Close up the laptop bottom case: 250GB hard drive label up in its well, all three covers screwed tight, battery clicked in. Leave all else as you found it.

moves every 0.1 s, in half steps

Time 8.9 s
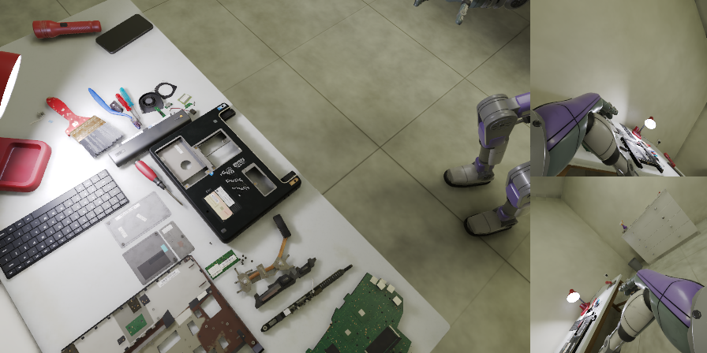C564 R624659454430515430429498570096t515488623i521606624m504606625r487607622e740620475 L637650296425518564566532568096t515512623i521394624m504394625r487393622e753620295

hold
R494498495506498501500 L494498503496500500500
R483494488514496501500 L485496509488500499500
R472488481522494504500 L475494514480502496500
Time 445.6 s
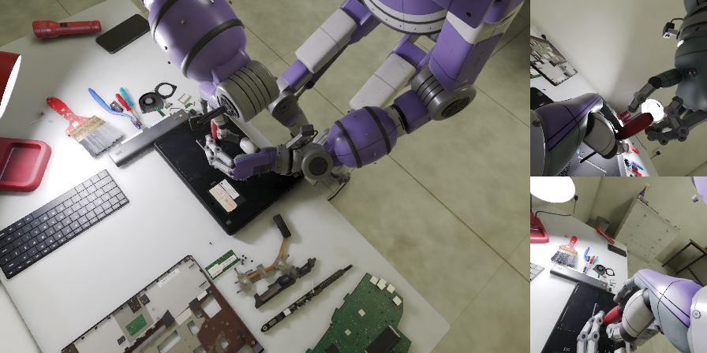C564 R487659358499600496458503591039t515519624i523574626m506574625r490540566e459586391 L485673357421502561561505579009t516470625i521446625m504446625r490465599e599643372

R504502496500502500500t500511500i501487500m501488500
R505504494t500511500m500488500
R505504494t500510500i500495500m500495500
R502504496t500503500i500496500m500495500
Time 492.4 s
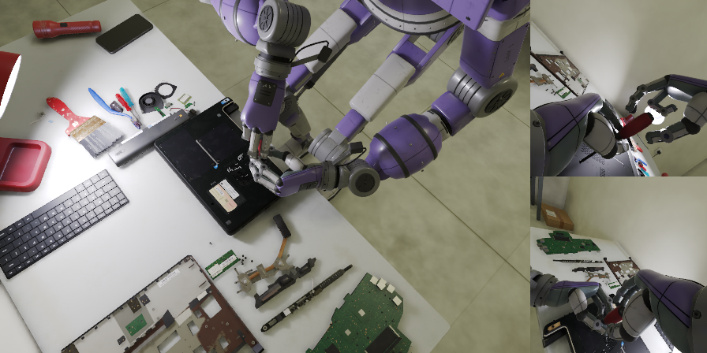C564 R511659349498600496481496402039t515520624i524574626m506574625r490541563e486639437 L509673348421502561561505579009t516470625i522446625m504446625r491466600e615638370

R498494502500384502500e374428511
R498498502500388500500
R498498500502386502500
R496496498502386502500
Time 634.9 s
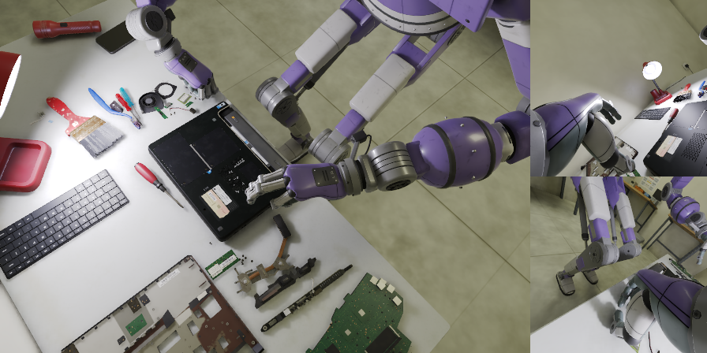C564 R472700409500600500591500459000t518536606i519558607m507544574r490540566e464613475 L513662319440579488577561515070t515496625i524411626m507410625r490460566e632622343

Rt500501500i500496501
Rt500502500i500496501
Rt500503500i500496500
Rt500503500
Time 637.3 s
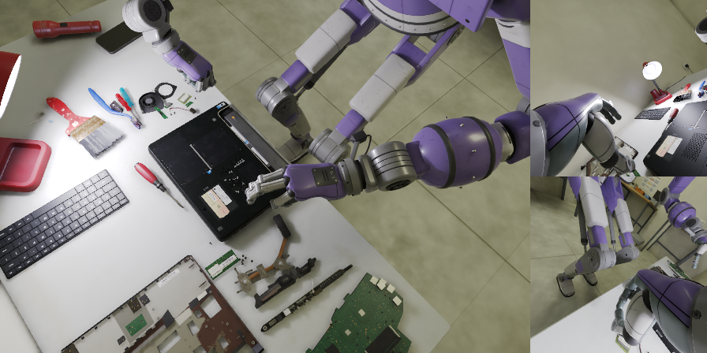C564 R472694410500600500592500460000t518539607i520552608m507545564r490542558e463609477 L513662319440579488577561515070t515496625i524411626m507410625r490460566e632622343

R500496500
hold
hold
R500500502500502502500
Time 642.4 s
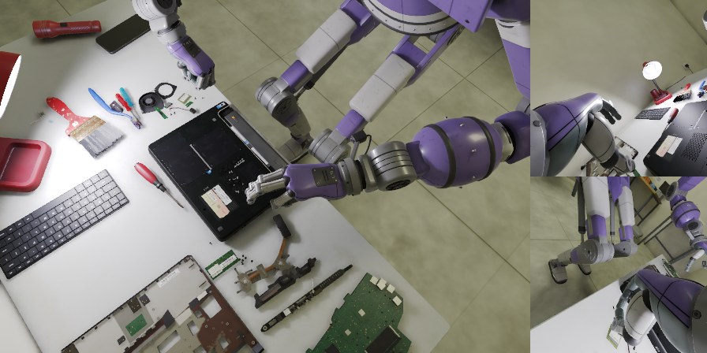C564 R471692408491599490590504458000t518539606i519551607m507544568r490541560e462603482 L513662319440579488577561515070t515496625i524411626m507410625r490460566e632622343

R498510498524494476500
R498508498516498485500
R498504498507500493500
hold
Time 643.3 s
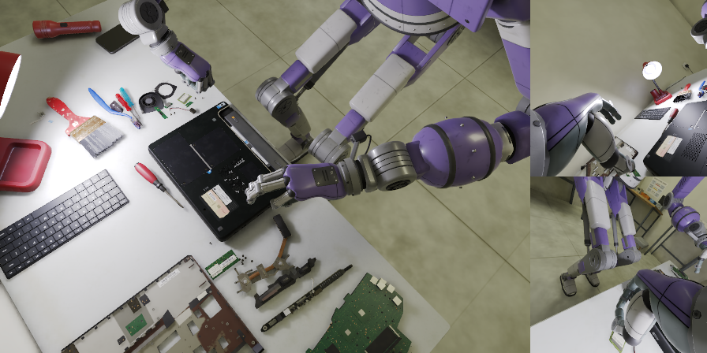C564 R471693408500600500595500469000t518539606i519552608m507544568r490541561e460609474 L513662319440579488577561515070t515496625i524411626m507410625r490460566e632622343

R504496496502442500500t500493502i499510500m500498504r500499505
R504496496500434500500t500495501m499499503
R506498499500432500500t500498500m499502503r500500501
R506498499500428500500
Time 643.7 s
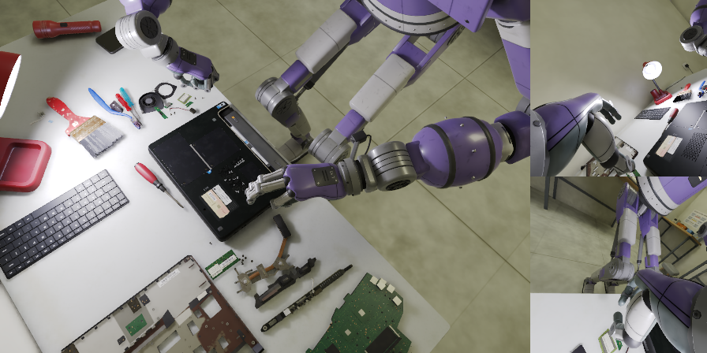C564 R472692407500600499599500515004t518533607i518562608m506542573r490540566e458612464 L513662319440579488577561515070t515496625i524411626m507410625r490460566e632622343

R504498496502430500500m500501501
R504498496502430500500e489506449
R504498498500428502500
R504500498500430502500
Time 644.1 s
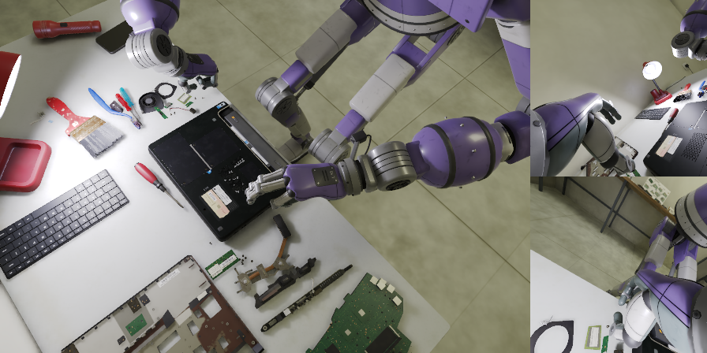C564 R473692407500600499578500563005t518533607i518562608m506543574r490540566e456614454 L513662319440579488577561515070t515496625i524411626m507410625r490460566e632622343

R504502498502432500500
R504502496502432500500
R504504498500430500500
R504504498500430500500
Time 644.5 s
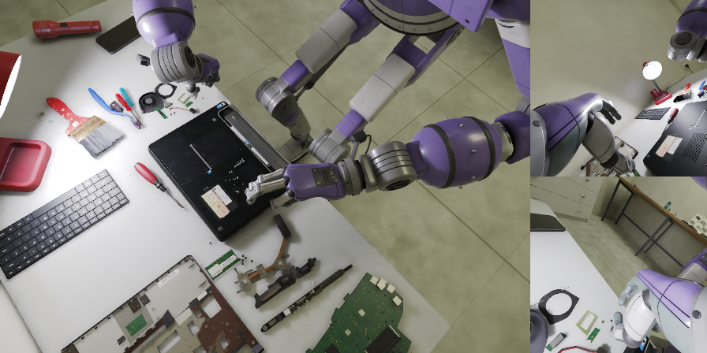C564 R474692406500600500537500593005t518533607i518562608m506543574r490540566e455615447 L513662319440579488577561515070t515496625i524411626m507410625r490460566e632622343

R504504498500430500500
R502506498500430502500
R502506498500432502500e491488469
R502506498502438500500e485480466
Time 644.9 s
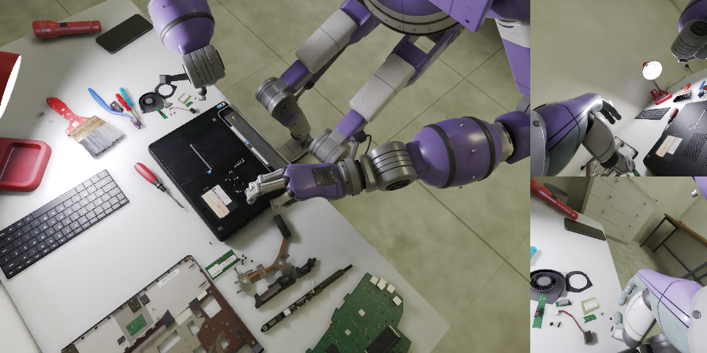C564 R474693406500600500492500600005t518533607i518562608m506543574r490540566e455615441 L513662319440579488577561515070t515496625i524411626m507410625r490460566e632622343

R502504498502450500500
R502504500500462500500
R500502500500476500500
R500502500500488500500
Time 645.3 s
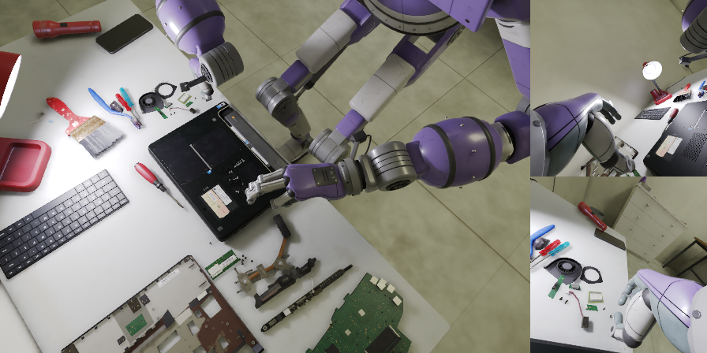C564 R475694406500600500458500591005t518533607i518562608m506543574r490540566e453613438 L513662319440579488577561515070t515496625i524411626m507410625r490460566e632622343

hold
hold
hold
R500508496
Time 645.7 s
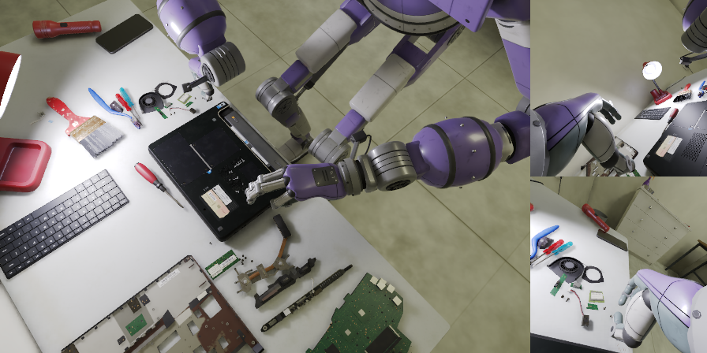C564 R475694406500600500456500590005t518533607i518562608m506543574r490540566e453613438 L513662319440579488577561515070t515496625i524411626m507410625r490460566e632622343

R500516496
R502518496
R500518500
R500514500
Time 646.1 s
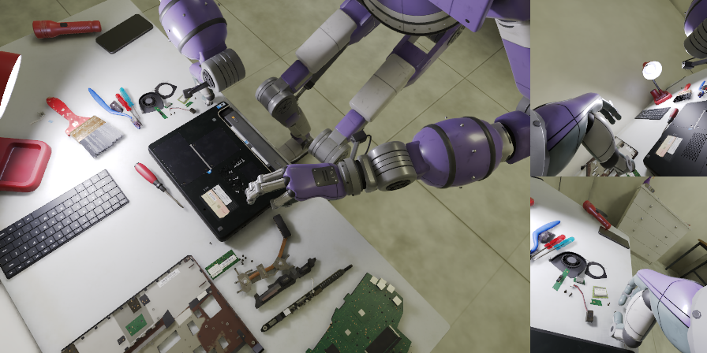C564 R475698405500600500456500590005t518533607i518562608m506543574r490540566e455614436 L513662319440579488577561515070t515496625i524411626m507410625r490460566e632622343

R500510500
R500506500
hold
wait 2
R500502500
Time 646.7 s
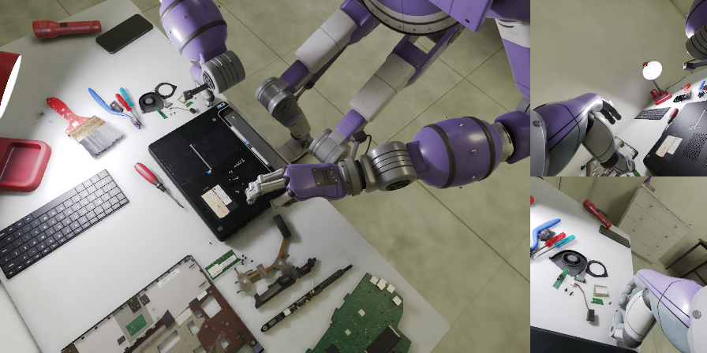C564 R475699405500600500456500590005t518533607i518562608m506543574r490540566e455615436 L513662319440579488577561515070t515496625i524411626m507410625r490460566e632622343

R500506500
R500506500
R500506500
R500504500
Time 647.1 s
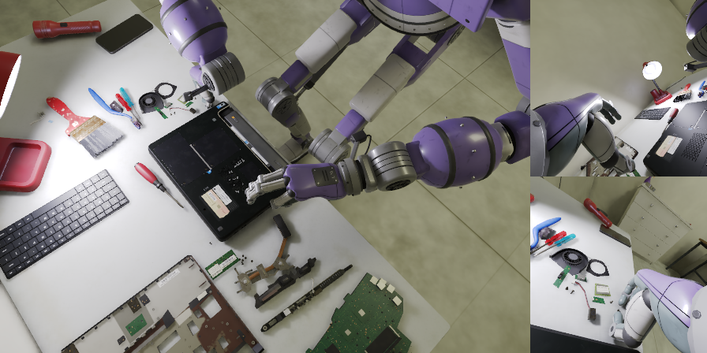C564 R475700405500600500456500590005t518533607i518562607m506543574r490540566e455615436 L513662319440579488577561515070t515496625i524411626m507410625r490460566e632622343

R500504500
R500500500
Ri500499501
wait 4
Ri499500500
R500502500
hold
hold
Rt500505500i501495500
R500502500
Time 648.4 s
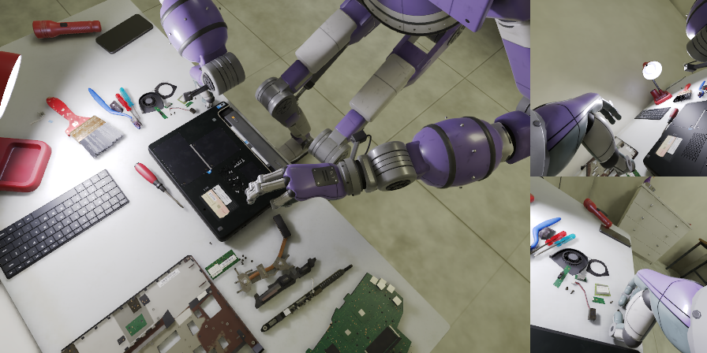C564 R475700405500600500456500590003t518534607i518561608m506543574r490540566e455615436 L513662319440579488577561515070t515496625i524411626m507410625r490460566e632622343

R500504500
Ri500495501
Ri500496501
Rt500501500i500496501
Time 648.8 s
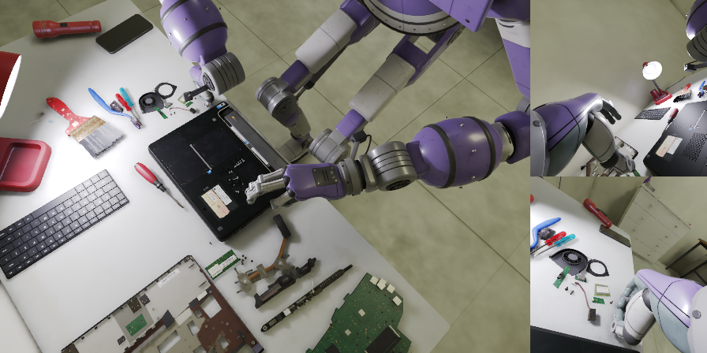C564 R475700406500600500456500590000t518538607i519555608m506543574r490540566e455615436 L513662319440579488577561515070t515496625i524411626m507410625r490460566e632622343

R502502498t500502500i501496500
Rt500504500i500497500
Rt500500499i500499499
R500504500t500502498i500497498m500500499r500500498
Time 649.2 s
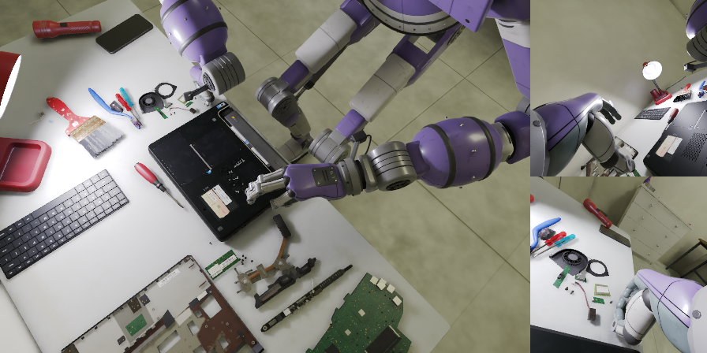C564 R475700405500600500456500590000t517539607i519553608m506543574r490540566e455615436 L513662319440579488577561515070t515496625i524411626m507410625r490460566e632622343

R500504500t501503498m500500497r500500497
Rr500500497
Rm500500497r500500497
Rm500500497r500500497
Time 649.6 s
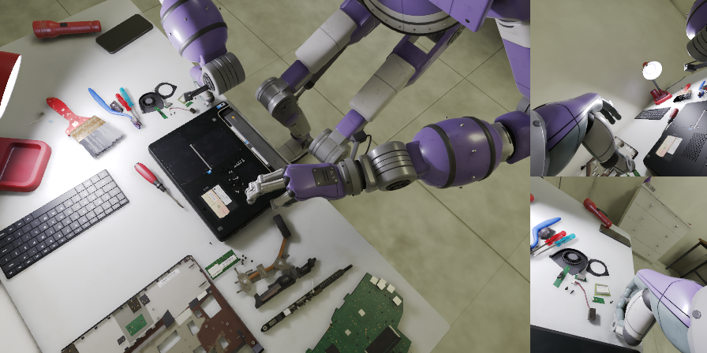C564 R475700405500600500456500590000t518538606i519553607m506543571r490540563e455615436 L513662319440579488577561515070t515496625i524411626m507410625r490460566e632622343

Rm500500497r500500497
hold
Rm500500497r500501498
R500500500
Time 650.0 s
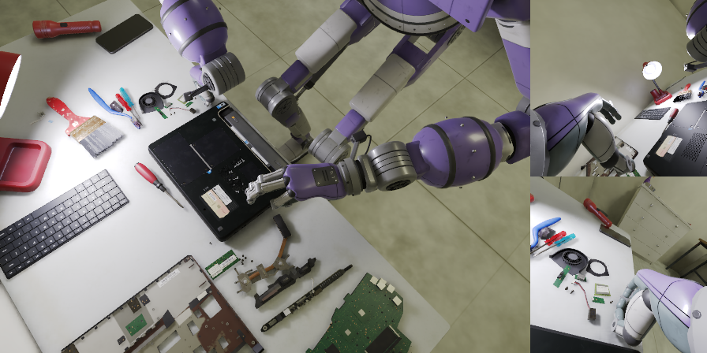C564 R475700405500600500456500590000t518539606i519553607m506543567r490540559e455615436 L513662319440579488577561515070t515496625i524411626m507410625r490460566e632622343

R500496500
R500494500m500501498r500501499
R500494500
R500494500
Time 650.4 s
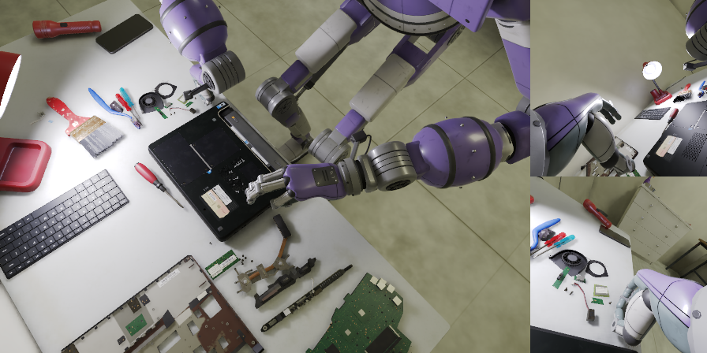C564 R475699405500600500456500590000t518539606i519553608m506544564r490542558e455615436 L513662319440579488577561515070t515496625i524411626m507410625r490460566e632622343

hold
hold
hold
R500494500500504500500
R498486500500508498500
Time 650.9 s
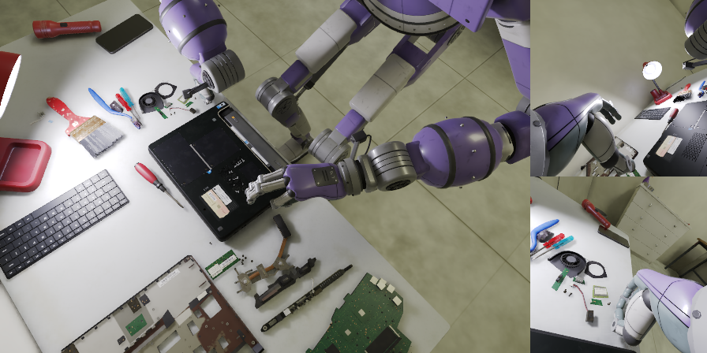C564 R475698405500600500457500590000t518539606i519553608m506545564r490542558e455615436 L513662319440579488577561515070t515496625i524411626m507410625r490460566e632622343

R498480502498518498500
R498478504498530496500
R498484504499542492500
R500490504499550490500
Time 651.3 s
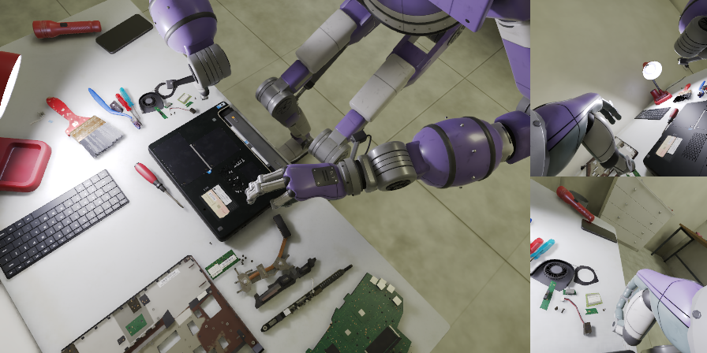C564 R475694406503600499476502597000t518539606i519553608m506545564r490542558e453613440 L513662319440579488577561515070t515496625i524411626m507410625r490460566e632622343

R500494504497554488500
R498496504497554488500
R498498502497554488500
R498498502497554488500
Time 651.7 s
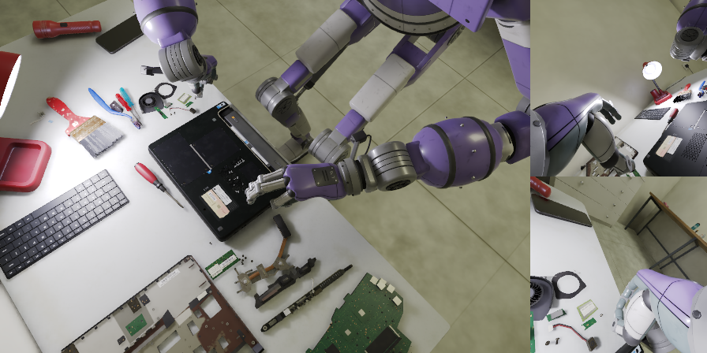C564 R475693406511599493521504598000t518539606i519553608m506545564r490542558e453612446 L513662319440579488577561515070t515496625i524411626m507410625r490460566e632622343

R498498502495552487500
R498498504491552487500
R498498504489552485500
R498498504487550485500
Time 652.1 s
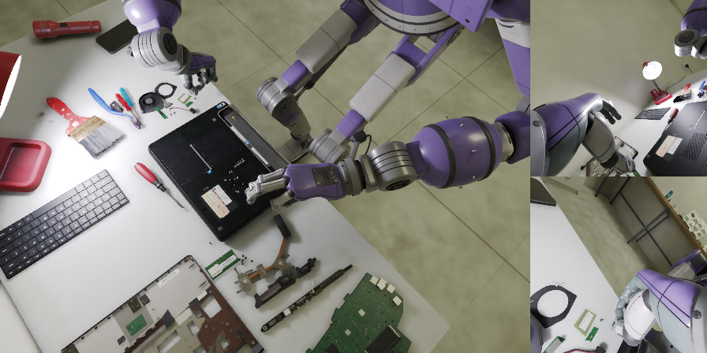C564 R475693407516597484553505585000t518539606i519553608m506545564r490542558e454611455 L513662319440579488577561515070t515496625i524411626m507410625r490460566e632622343

R498498504483550484500
R498500504480550484500
R498500504475546485500
R497498506473546485500
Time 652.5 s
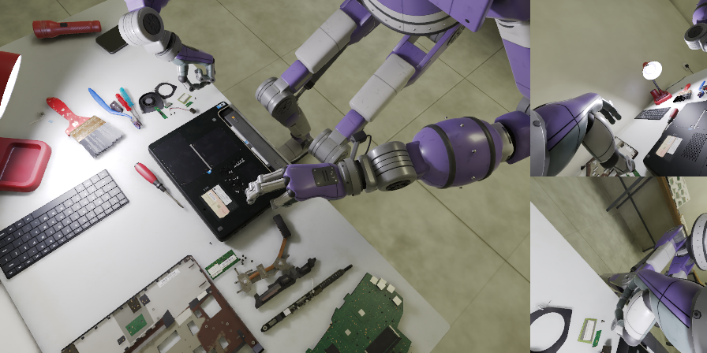C564 R474692406517591461583508555000t518539606i519553608m506545564r490542558e456608467 L513662319440579488577561515070t515496625i524411626m507410625r490460566e632622343

R497498506469544485500
R500500504465540486500
R500500504463538488500
R500500504463538488500
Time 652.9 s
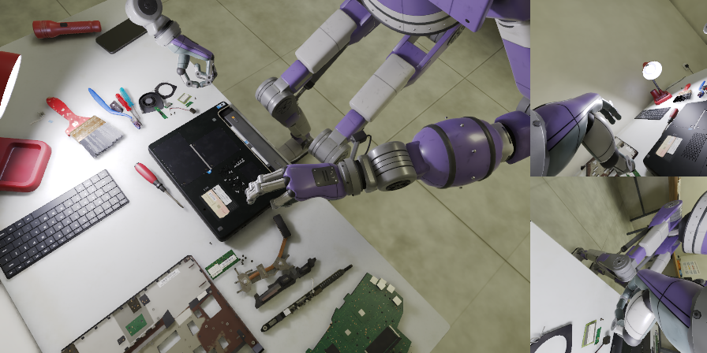C564 R473692406509577437596509526000t518539606i519553608m506545564r490542558e461604480 L513662319440579488577561515070t515496625i524411626m507410625r490460566e632622343

R500500504463540490500
R500502504461540492500
R502502504462542496500
R502502502464542498500
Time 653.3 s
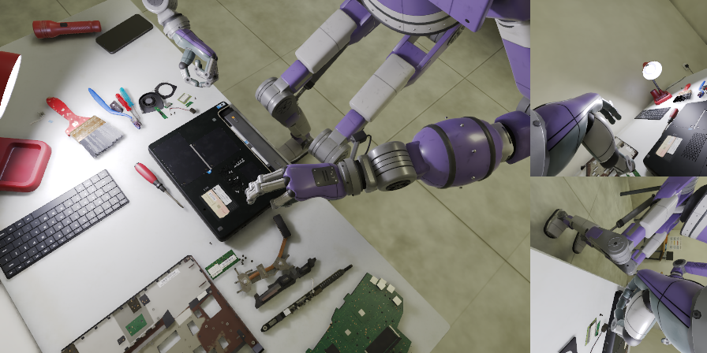C564 R472691406490557419600507493000t518539606i519553608m506545564r490542558e468603488 L513662319440579488577561515070t515496625i524411626m507410625r490460566e632622343

R502504502464542498500e547520531
R502504500466544501500
R502504496469546505500
R504506496473548507500t500504498i501496498r500501499
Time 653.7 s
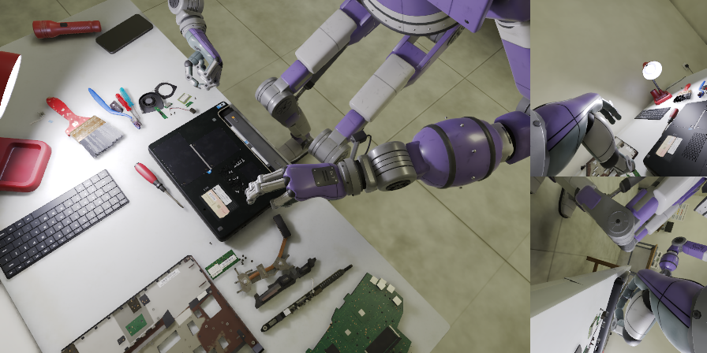C564 R471691406463538415592503461000t518539606i519553608m506545564r490542558e479609494 L513662319440579488577561515070t515496625i524411626m507410625r490460566e632622343

R502506496475550510500
R503506494477552512500
R503510494479550512500
R503514494481544512500
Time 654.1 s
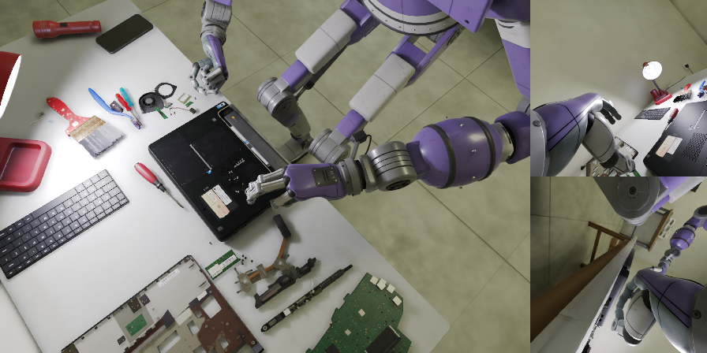C564 R470692405432522430572501431000t518539606i519552608m506545564r490543557e500619497 L513662319440579488577561515070t515496625i524411626m507410625r490460566e632622343

R504518496487530509500
R504518498
R500510498t500503498
R500504498t500502499i500498499m500500501r500499501
